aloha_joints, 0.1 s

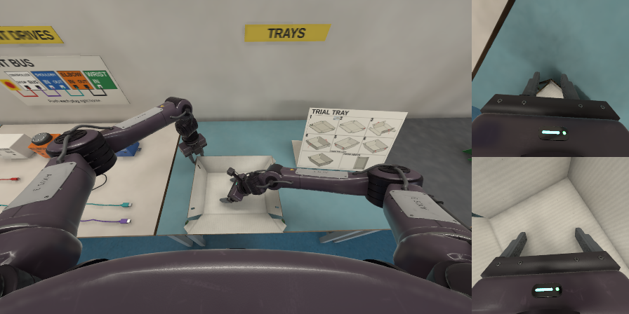R joints 57 33 -100 96 -25 -19 -115, 433 38 18, 24 55 -80, 92 -40 0, 100. L joints 73 26 -87 59 -79 -11 -19, 573 189 80, 0 0 -100, 64 -77 0, 43. Torso joints 822. Base. Head 0 54. Camera 125 1 704, 59 0 -81, 0 -100 0
[1.274, 0.454, -1.510, 1.031, -1.373, -0.193, -0.326, 0.39, 0.993, 0.577, -1.743, 1.678, -0.433, -0.337, -2.005, 0.91, 0.822, 0.000, 0.000, 0.000, 0.002, 0.942]

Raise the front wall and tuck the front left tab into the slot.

[1.299, 0.442, -1.556, 1.041, -1.357, -0.160, -0.285, 0.38, 0.978, 0.555, -1.755, 1.631, -0.431, -0.338, -2.007, 0.91, 0.822, 0.000, 0.000, 0.000, 0.005, 0.942]
